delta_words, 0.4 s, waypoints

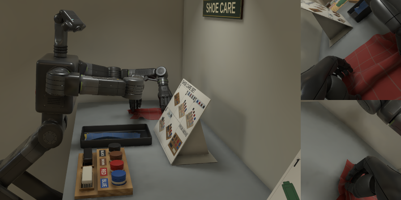R -102 569 1961, -1 100 2, -17 -2 99, 0, tips 15 40 124, 21 56 125, 3 54 125, -12 51 122, -27 52 110. L 73 575 1981, 0 100 -2, -16 2 99, 58, tips 15 -10 125, 21 -83 126, 4 -83 125, -13 -84 122, -28 -86 109. Base. Camera 602, 0 25 97, 100 0 0

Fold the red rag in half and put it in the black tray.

R right 0 cw 1 close 1t500500500i500499500m500500500r500500500l499501500 L down 11 open 1t500501500i500500500m500500500r500500500l500500500 B500500500
